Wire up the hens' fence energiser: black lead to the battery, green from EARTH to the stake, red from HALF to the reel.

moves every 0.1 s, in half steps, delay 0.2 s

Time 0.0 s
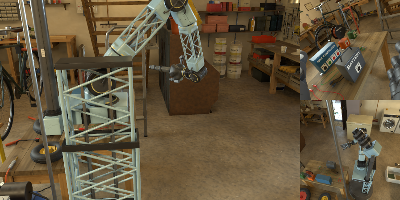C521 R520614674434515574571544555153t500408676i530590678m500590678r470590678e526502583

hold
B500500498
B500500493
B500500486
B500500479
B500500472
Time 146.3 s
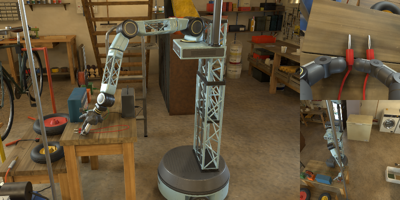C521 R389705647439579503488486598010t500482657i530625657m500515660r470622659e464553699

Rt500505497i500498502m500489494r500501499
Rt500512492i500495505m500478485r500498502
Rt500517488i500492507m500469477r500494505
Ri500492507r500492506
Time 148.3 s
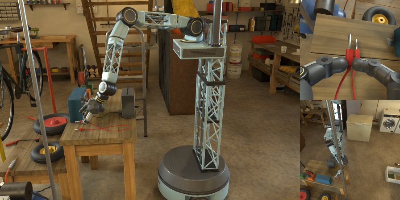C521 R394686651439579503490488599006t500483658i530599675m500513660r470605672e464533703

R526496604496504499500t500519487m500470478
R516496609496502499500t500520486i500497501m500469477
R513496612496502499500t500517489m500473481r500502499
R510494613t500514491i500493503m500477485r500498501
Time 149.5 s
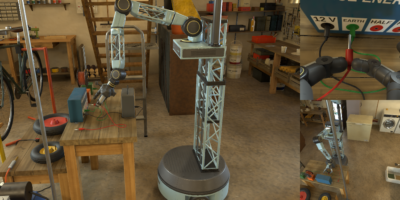C521 R403684714440580501496496600006t500483658i530592677m500513661r470606672e455520749

R473534541498502499500
R479528522t500511493i500501499m500481489r500501499
R483516511t500509494m500485491
R491510501r500499500
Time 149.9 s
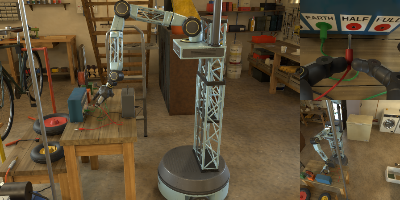C521 R398692727440580500497498600006t500483658i530594677m500513661r470607671e452527761

Rr500497502
Rr500495503
R500498500
hold
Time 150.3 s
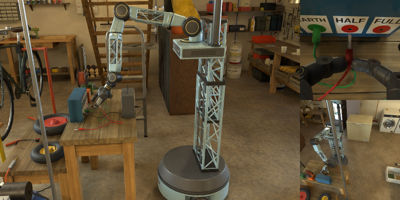C521 R395695728440580500498498600006t500483658i530594676m500513661r470606671e452529762

hold
hold
R501500498
hold
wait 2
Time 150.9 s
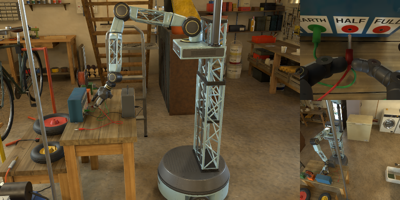C521 R395695728440580500498498600006t500483658i530595676m500513661r470602673e452529762

hold
R496500500
R491502501
R489502502
R489502502502502501500
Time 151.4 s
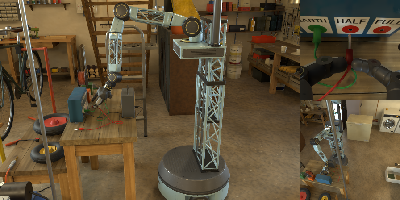C521 R395695728440580500498498600006t500483658i530595676m500513661r470602673e452529762

R489500500
R490500498
R489500500
R489500500
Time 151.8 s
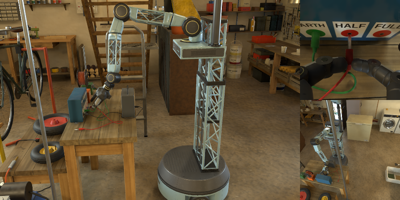C521 R392695728440580501499497600006t500483658i530595676m500513661r470602673e452530761

R490500498
R490498498
R489498500
R489498500
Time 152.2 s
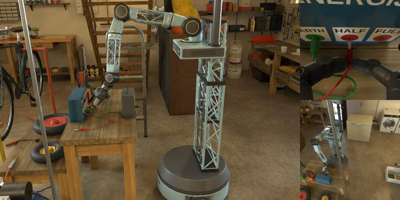C521 R390695728440580501499497600006t500483658i530595676m500513661r470602673e452530760

R487500499t500510494m500483490r500499500
R487500499t500512492m500480487
R489500500t500514491m500477485r500498501
Rt500516489m500474482r500497501
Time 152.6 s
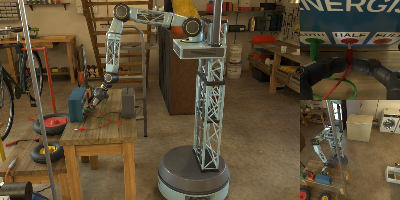C521 R388695728440580501499497600006t500483658i530595676m500513661r470601674e452531760

Rt500518488m500472480r500496502
Rt500520486m500469477
Rt500515490m500475484r500498501
R500500500t500505497m500491495r500501500
R502500501t500499500m500500501r500502499
R506504500500504500500m500501500
R512508502500506500500t500499500
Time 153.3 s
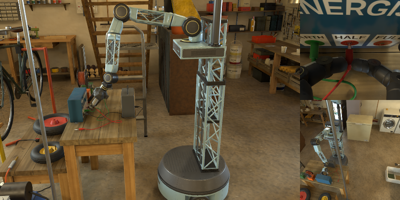C521 R388695728440580501499497600006t500483658i530595676m500513661r470597676e451531759

R515510501500508500500t500498500m500502500
R512510502499508502500t500496500i500502499m500504500r500502499
R508506501t500495500i500504498m500505500r500503498
Rt500498500i500516491r500514492
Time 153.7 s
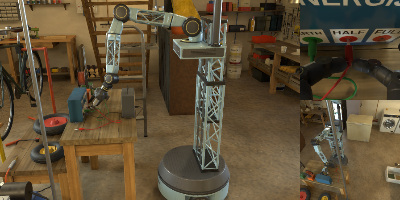C521 R389696729440580503502497600009t500482658i530595676m500514661r470599675e451532759

Ri500520489m500502499r500516490
Rt500501500i500516490m500500499r500515489
Rt500503500i500516488m500497499r500514489
Rt500506500i500511491m500495500
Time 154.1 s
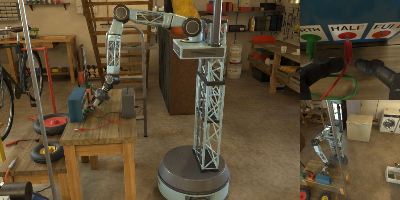C521 R390697729440580504504498600017t500479658i530608669m500518661r470611668e451533759

Rm500495500
Rm500495500
Rt500504500m500495500
Rt500504500m500499500
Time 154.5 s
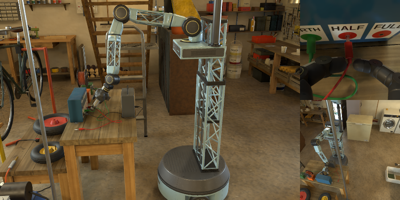C521 R390697729440580504504498600008t500483658i530623658m500514660r470625657e451533759

Rt500501500
Rt500507495i500497503m500487492r500498502
R499500502t500514490i500495504m500475484r500495505
Rt500520486i500493506m500468476r500491507
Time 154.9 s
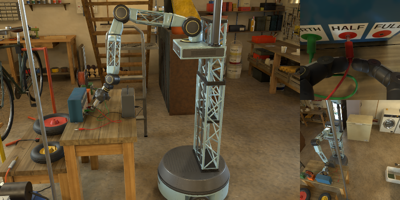C521 R391697729440580504504498600005t500485659i530624657m500513661r470625657e451533759

R499500502500502500500i500492506m500472480r500491507
Rt500517489i500492506m500477485r500492506
Ri500492506r500492505
R496496499t500517489i500492505m500477485r500492505
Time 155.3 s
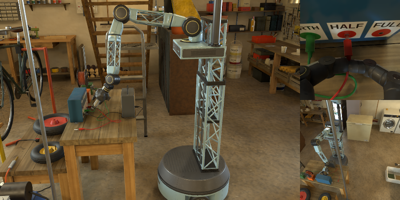C521 R391698729440580505505498600000t500488657i530618663m500505656r470616664e451533759

Rt500518488i500492505m500476484r500492505
Ri500492505m500475483r500492505
R492498499t500519487i500492505m500474482r500492505
R490498498i500492504r500493504
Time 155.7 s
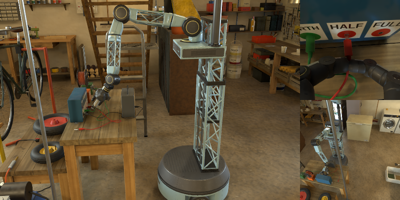C521 R391697729440580505505498600000t500488657i530608669m500505656r470607670e451533758

R487498499i500493504
R484498498i500494503
R482498497r500498500
R479496498
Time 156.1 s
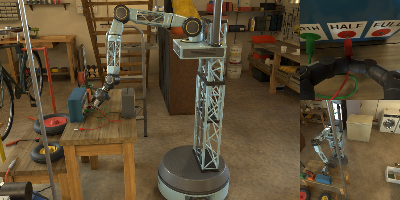C521 R391698729440580505505498600000t500488657i530598675m500505656r470599675e451533758

R477496498r500498501
R477496498r500498501
R473496498
R471496497
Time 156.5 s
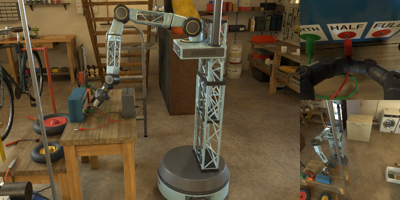C521 R391698729440580505505498600000t500488657i530595676m500506656r470596675e451533758

R471496497
R477496498
R479494498
R479494498
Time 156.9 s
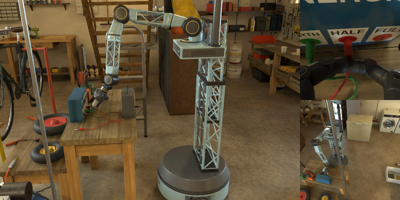C521 R388698729440580505506498600000t500488657i530595676m500505656r470595676e451533758

R475494499
R473494498
hold
hold
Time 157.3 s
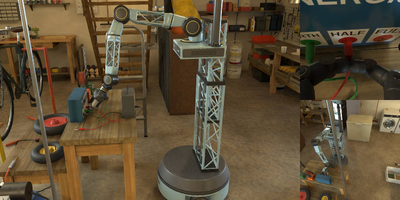C521 R388698728440580505505498600000t500488657i530595676m500506656r470595676e451534758

R487494501t500516489i500502499m500477485r500503499
R499494504t500510494i500514492m500487494r500514492
R503490503t500498499i500524486m500504502r500521488
R508484501t500491501i500522486m500513504r500521487
R517476494t500486501i500515489m500520503r500518487
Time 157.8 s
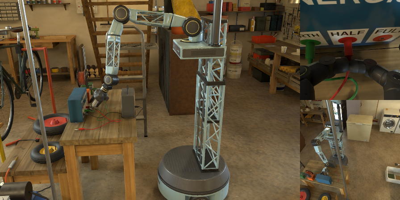C521 R388698729439579505505498600000t500488658i530598675m500505657r470599674e451534758

R525470484t500484499m500520502
R528472459502500501500t500487500m500514500
R527474435503500503500t500491501i500505496m500508500
R524480409503500503500t500496501i500504496
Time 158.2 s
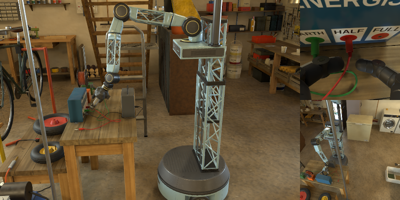C521 R391693727440580505505498600024t500475659i530620661m500523660r470623659e452529758

R517484393504502506500t500498500
R512490385506504507500
R511496382507504509500t500500499
R509500381507504509500
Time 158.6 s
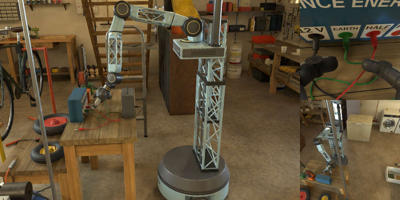C521 R396689711437578507506496600040t500467659i530624658m500530660r470624657e453526744

R507506383509504510500
R498512383510504508500
R491518385508504507500
R480522396506502507500
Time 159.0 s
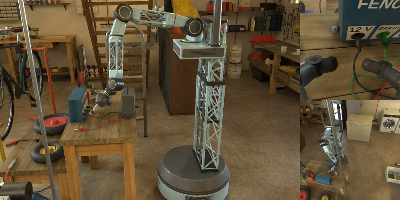C521 R398689686433573513509491599040t500467658i530625657m500530660r470624657e457531721

R476526407505500504500
R475528431503500503500
R481528450
R488522476499500502500
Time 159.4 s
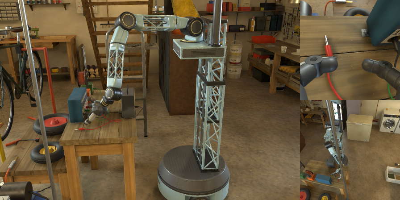C521 R394693664431570518511486598040t500467658i530625657m500530660r470624657e462543704

R495514492
R498506499
hold
hold
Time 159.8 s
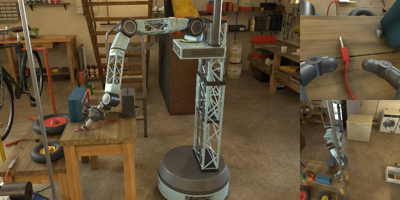C521 R391698658430569519512485598040t500467658i530625657m500530660r470624657e464551700

hold
hold
hold
R499500502
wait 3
R499500502t500504500m500496500
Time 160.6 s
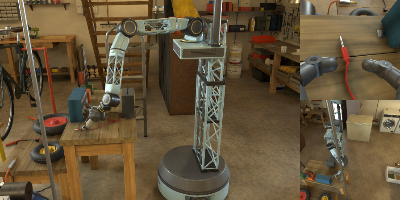C521 R391699658430569518512486598040t500467658i530625657m500530660r470624657e464551700

R496502500t500505500m500495500
R492506499502498501500t500505500m500495500
R492508499t500504500m500495500
R492506499499498502500m500495500
R492504499t500503500
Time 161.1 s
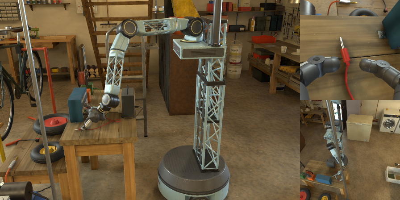C521 R390700658430569518511485598031t500472658i530625657m500526660r470624657e464552700

R491506501t500503500
R492506499500498500500t500499500
R492506499t500503498i500497503m500493497r500499501
R492506499t500501500i500500501m500499500r500500499
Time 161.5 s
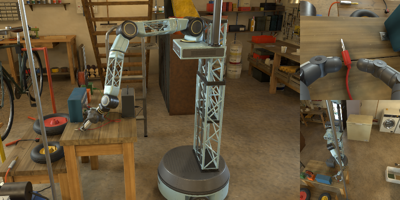C521 R388701657429568518511486598024t500475658i530625657m500521660r470624657e464554700

R494508500t500502499m500498499
R497510501t500501500i500501499m500503501r500502498
R500510500t500501501r500503497
R500508500t500501501r500503497
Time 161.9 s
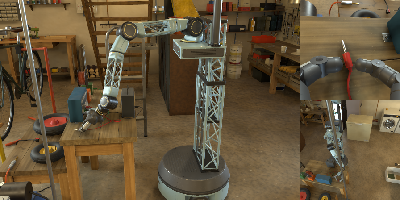C521 R387702657429568517510485598020t500476657i530624658m500519659r470621661e464556700

R500508500i500503497r500505496
R499508502i500503497r500503497
R500508500
R500510500r500504496
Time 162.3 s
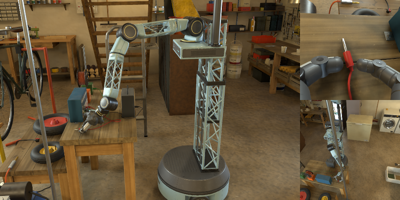C521 R387704657429568517510486598021t500477658i530623659m500521660r470621660e464558700

R500500500
Rr500508493
Rt500499501r500505495
hold
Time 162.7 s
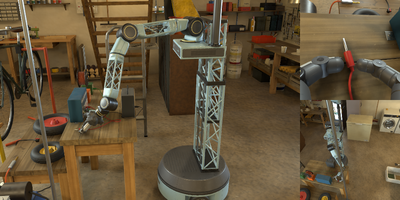C521 R387704657429568517510486599020t500477658i530622659m500521660r470621660e464559700

Rt500499500r500502498
Rr500504496
hold
R499502502r500504496
R500504500
Rr500502498
Rt500499501
Rr500504496
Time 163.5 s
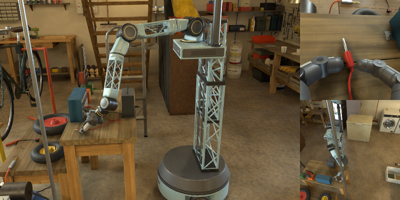C521 R387705657429568517510486599021t500477657i530622659m500521660r470622659e464559700

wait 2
R502504501r500503497
R504504501t500501501i500502498m500499500
Rt500504501m500496501
hold
Rt500504500i500503497m500495500
Rt500504500m500494499
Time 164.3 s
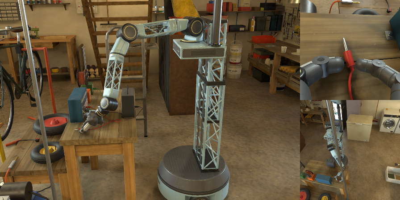C521 R387705657429568517510486599017t500479658i530621660m500519660r470621660e464559700

hold
Rt500503500m500495500
Rt500502498i500503497m500495497r500503497
Rt500509494i500500499m500483489r500500499
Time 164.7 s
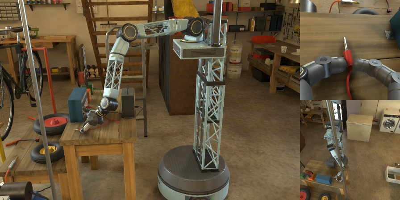C521 R387705657429568517510486599009t500482658i530621661m500514660r470621660e464559700

Rt500516489i500497503m500474481r500497503
Rt500518488i500494504m500472479r500493505
Rt500520487i500494504m500470479r500492506
Ri500493505
